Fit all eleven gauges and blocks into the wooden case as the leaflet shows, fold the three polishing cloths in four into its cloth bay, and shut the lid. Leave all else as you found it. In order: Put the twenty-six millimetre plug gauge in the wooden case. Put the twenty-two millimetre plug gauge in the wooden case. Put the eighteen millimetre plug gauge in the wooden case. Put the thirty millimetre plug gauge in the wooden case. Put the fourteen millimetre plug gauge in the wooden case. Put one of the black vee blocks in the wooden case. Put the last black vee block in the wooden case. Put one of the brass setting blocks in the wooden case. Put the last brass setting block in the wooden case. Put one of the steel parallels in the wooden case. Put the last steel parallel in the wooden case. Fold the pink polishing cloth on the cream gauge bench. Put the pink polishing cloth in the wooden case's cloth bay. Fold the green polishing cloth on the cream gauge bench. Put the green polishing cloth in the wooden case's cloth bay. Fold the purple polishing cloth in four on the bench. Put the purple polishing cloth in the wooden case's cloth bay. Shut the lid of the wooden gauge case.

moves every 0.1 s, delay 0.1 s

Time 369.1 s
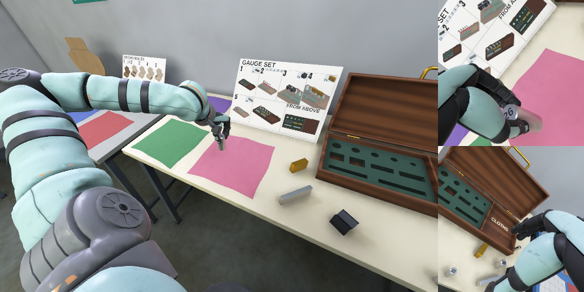C542 R597539262500600500568500574080t513490603i518589604m503590605e609512177 L493591359500600499441500419017t510478604i515449605m503446606e409528324 E543537

Lm501514494 B530437529
B529439529
B528441528
B526445526
B524449524
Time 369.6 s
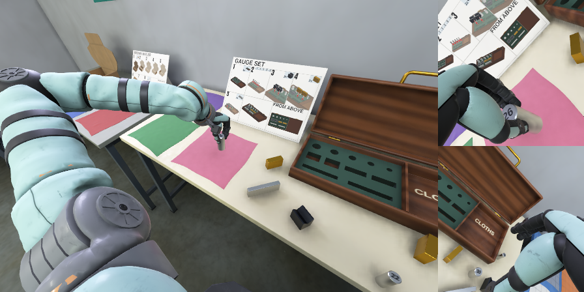C542 R596540262500600500568500574080t513490603i518589604m503590605e608512178 L492590359500600500441500419017t510478604i516449605m502446606e408528324 E543537

B522454522
B519459519
Lt505468486 B516466516
B513473513
B510480509
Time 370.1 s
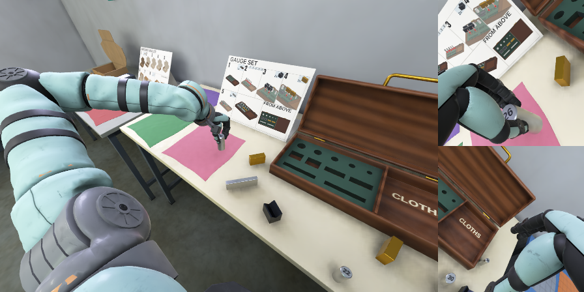C542 R596540262499600500568500574080t513490603i518589604m503590605e608512178 L492590359500600500441500419017t510478604i516449605m502446606e407528324 E543537

B506487506
hold
hold
L496498500500500499500
hold
